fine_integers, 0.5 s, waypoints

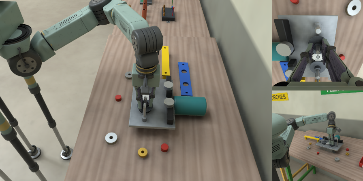R 696 -129 97, 0 0 -100, -100 0 0, 22. Base. Camera 708 -645 670, -6 70 -71, 100 7 -1
69624,-12863,9732,-22163,22238,-28,2163,0,0,0

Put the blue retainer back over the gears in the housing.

69897,-12498,13051,-22177,22242,-26,5761,1,16,1
